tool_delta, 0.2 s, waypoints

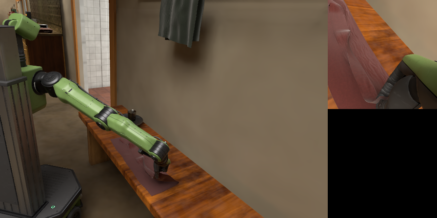R 19 716 916, -13 99 -3, 38 7 92, 0, tips 13 42 123, 17 51 124, 6 45 63, -10 43 56. Camera 796, 3 37 93, 100 -7 0

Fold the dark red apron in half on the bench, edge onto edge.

R496488494504489482500t505522490i504479489m500500500r500500500
